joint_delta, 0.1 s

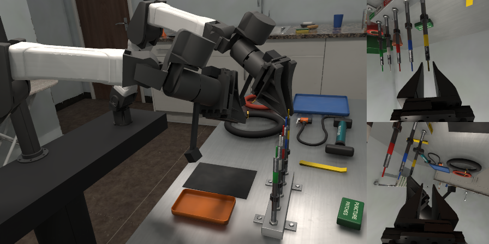R joints 35 48 52 19 64 -28, 564 124 185, 40 81 -44, -92 33 -23, 20. L joints 6 33 74 14 74 -10, 650 202 183, 79 -36 -51, 41 91 0, 20. Camera 773 -459 449, -47 79 -39, 87 48 -8

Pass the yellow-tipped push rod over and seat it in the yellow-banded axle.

R500500500500500500506
